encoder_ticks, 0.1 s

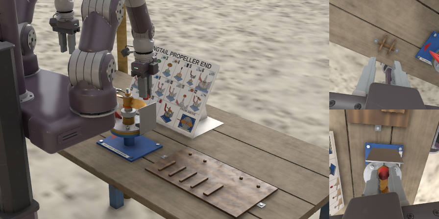R joints -29 33 22 91 -2 33 105, 430 9 237, 1 -1 -100, -97 -26 -1, 18. L joints 33 31 7 102 0 40 -18, 401 414 307, 0 0 -100, 26 -96 0, 30. Torso joints 859. Base. Camera -705 -1216 945, 64 64 -42, 71 -71 0
1723,2429,2299,3084,2029,2423,3245,18,2428,2395,2126,3213,2048,2503,1841,30,859,0,0,2048

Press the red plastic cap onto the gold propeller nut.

1659,2468,2256,3008,2040,2503,3299,0,2428,2395,2126,3213,2048,2503,1841,30,859,0,0,2048
